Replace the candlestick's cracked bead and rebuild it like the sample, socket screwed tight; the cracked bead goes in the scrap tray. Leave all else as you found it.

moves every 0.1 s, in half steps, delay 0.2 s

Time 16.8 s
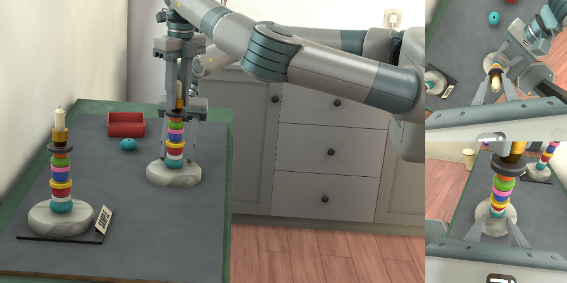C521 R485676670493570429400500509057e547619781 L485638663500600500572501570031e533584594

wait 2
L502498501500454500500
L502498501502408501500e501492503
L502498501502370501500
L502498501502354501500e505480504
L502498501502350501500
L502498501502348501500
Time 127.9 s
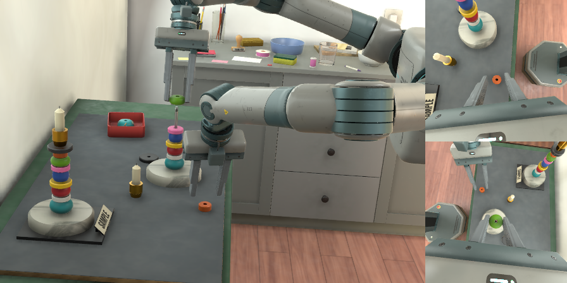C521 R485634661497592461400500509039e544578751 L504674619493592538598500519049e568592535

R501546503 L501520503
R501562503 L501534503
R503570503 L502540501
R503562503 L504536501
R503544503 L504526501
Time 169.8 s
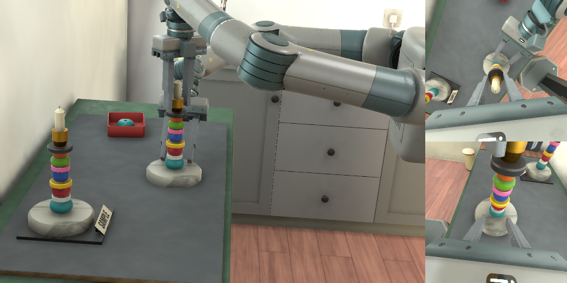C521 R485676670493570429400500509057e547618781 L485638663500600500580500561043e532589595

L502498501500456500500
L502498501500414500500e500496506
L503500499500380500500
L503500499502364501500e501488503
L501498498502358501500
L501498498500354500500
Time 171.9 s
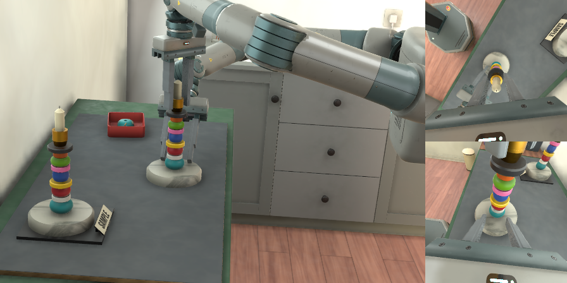C521 R485676670493570429400500509057e547618781 L485638663500600500439500420043e535578595

L501498498500354500500e506480508
L503498499500354500500
L501500498500354500500e507476511
L503498499500354500500
L502498501499354502500e508474513
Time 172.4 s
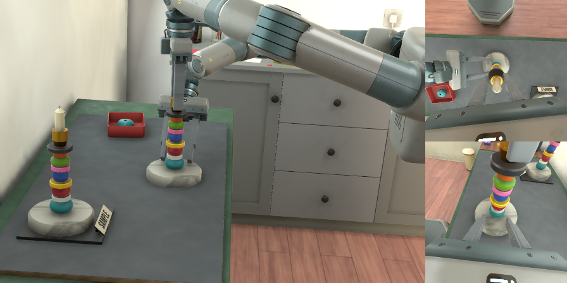C521 R485676670493570429400500509057e547618781 L485638663500600500533500406043e537573596

L502498501500354500500
L502498501500362500500e508476513
L500500500502398501500
hold
hold
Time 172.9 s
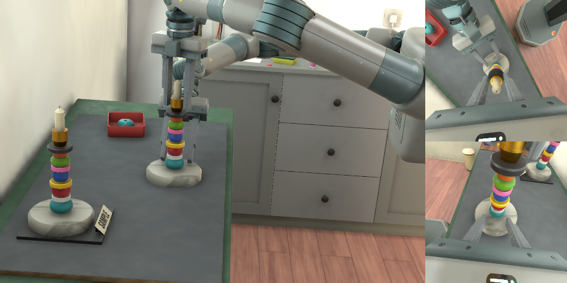C521 R485676670493570429400500509057e547618781 L485638663501600500597499474043e539567598

L503500499500492500500
hold
hold
hold
hold
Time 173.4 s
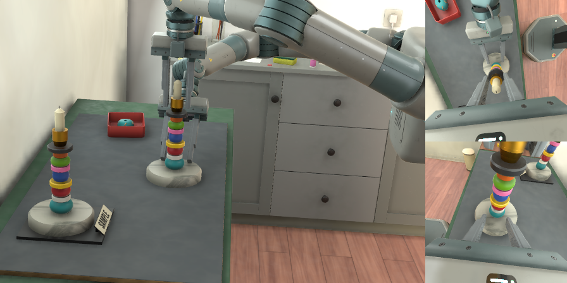C521 R485676670493570429400500509057e547618781 L485638663500600500600500491043e539567597

hold
L501498498
L501500498
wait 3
L503498499500500500460
L503498499500500500460
L503498499500500500460
hold
hold
L500500500500500500490
L500498500500506500490
L502498501500542500490
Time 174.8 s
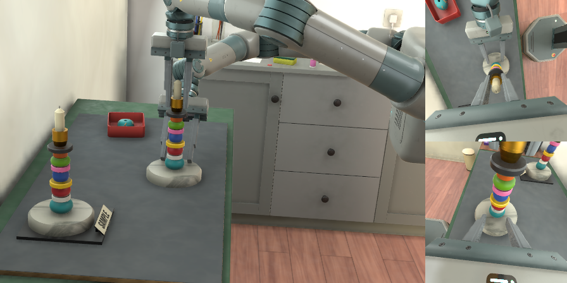C521 R485676670493570429400500509057e547618781 L485638663500600500600500491030e539567597

L502498501500584500500e492518500
L502498501500618500500
L502498501500634500500
L500498500500640500500e488530498
L500498500500642500500
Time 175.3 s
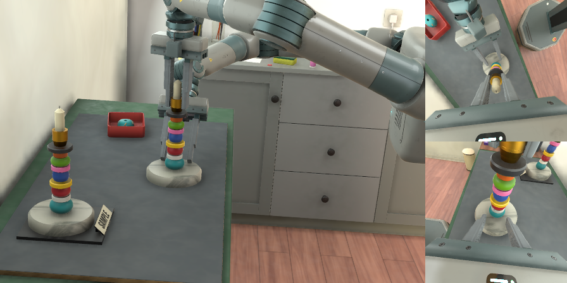C521 R485676670493570429400500509057e547618781 L485638663500600500587500450030e538570596

L500498500500644500500
L500498500500644500500e489528501
L500498500500644500500
L500498500500644500500
L499498502500644500500e494524500
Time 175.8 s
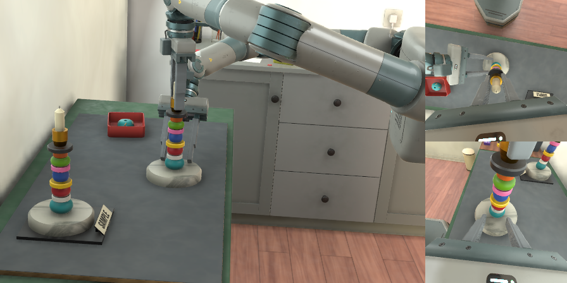C521 R485676670493570429400500509057e547618781 L485638663500600500508500400030e536575595

L499498502500642500500
L501498503500642500500
L501498503500642500500e492522504
L501498503500644500500
L501498503500644500500
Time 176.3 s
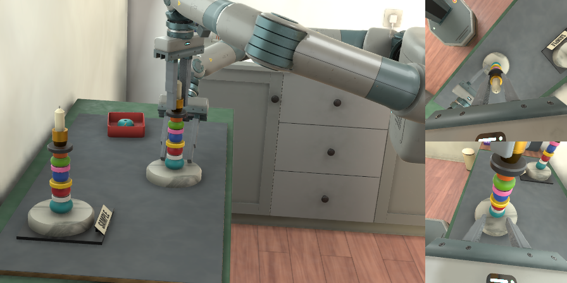C521 R485676670493570429400500509057e547618781 L485638663500600500422500437030e534580595

L501498503500644500500e492522504
L501498503500644500500
L501498503500644500500e494516505
L501498503500638500500
L501498503500602500500
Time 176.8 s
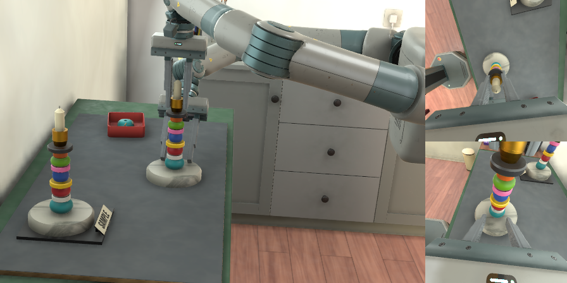C521 R485676670493570429400500509057e547618781 L484638663500600500404500529030e533583594

hold
hold
L504498499500512500500
hold
hold
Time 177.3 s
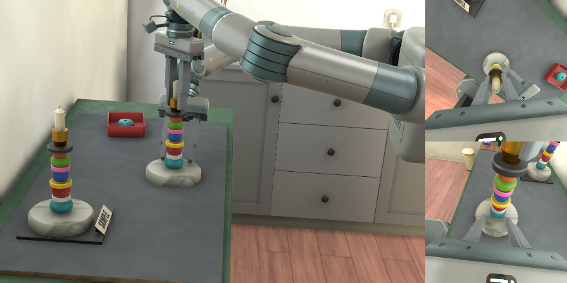C521 R485676670493570429400500509057e547618781 L484638663500600500431500573031e533585595

L504498499500504500527
hold
hold
hold
L501498498
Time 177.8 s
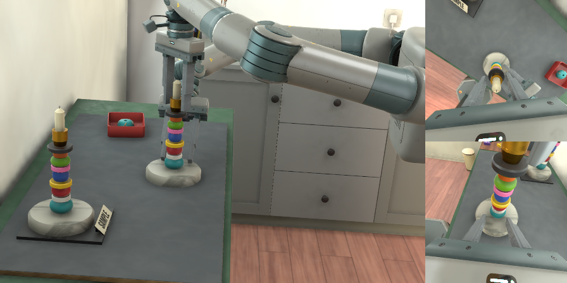C521 R485676670493570429400500509057e547618781 L485638663500600500433500574058e533585594

R501498503 L501486498
R503480509 L503468499
R504450526 L502436501
R507418546 L504408501e509454526
R510400568 L508386500e514440529
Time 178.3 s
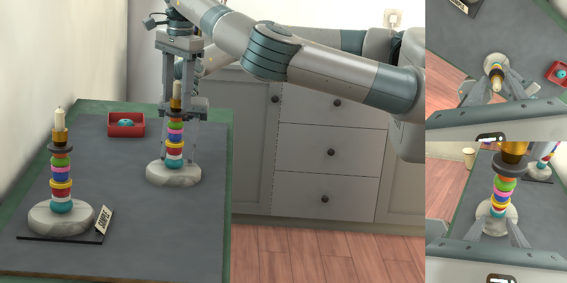C521 R485675671494571430400500509057e547617782 L484634663500600500433500574058e533583595

R512400583 L513382498e521428527
R510412583 L532402491e527428506
R509428572 L553430483e529442480
R507450550 L584460474e527466448
R507468532 L603480467e526482431
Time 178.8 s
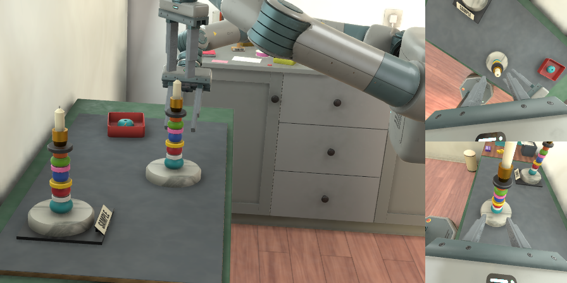C521 R487657686493571430400500509057e553608792 L488615662500600500433500574058e538570597

R503482516 L605492466e525490428
L593496471e523494440
L569498480
R502498501 L546500487
L525500493
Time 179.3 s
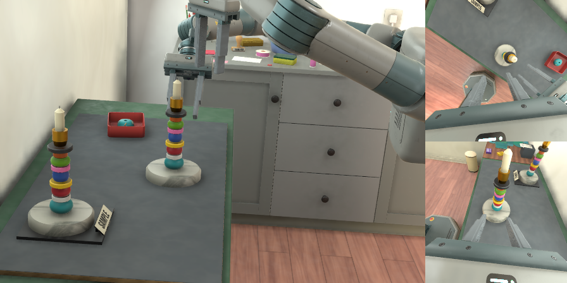C521 R487653690494571430400500509057e555606795 L506612657499600500433499574058e543566583

hold
hold
hold
hold
hold
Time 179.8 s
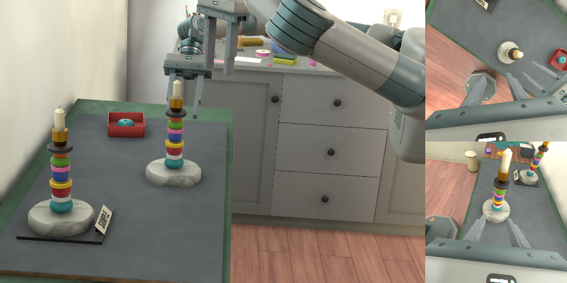C521 R487653690494571430400500509057e555606795 L508612656500600500433500574058e544566582

hold
hold
hold
hold
hold
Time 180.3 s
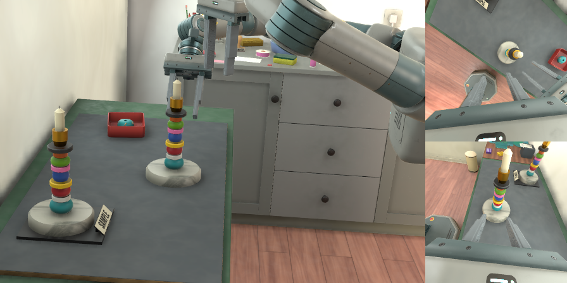C521 R487653690494571430400500509057e555606795 L508612656500600500433500574058e544566582

done
